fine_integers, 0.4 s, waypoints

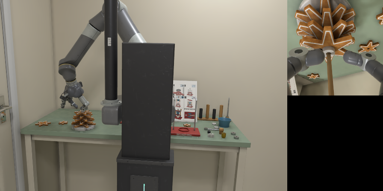R 331 450 126, 40 -6 -91, 40 91 12, 28, tips 0 -28 158, 30 109 169, 0 23 161, -30 108 169. Base. Camera -1032 -82 491, 98 10 -19, 11 -99 2
33092,45002,12571,5971,26563,454,2771,0,-2826,15833,3035,10940,16875,0,2274,16052,-3034,10836,16878,0,0,0

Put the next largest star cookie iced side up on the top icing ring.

30609,52823,13909,-322,28154,1974,3161,0,-2880,15835,3034,12387,15748,0,2676,16051,-3034,12443,15664,4,0,4
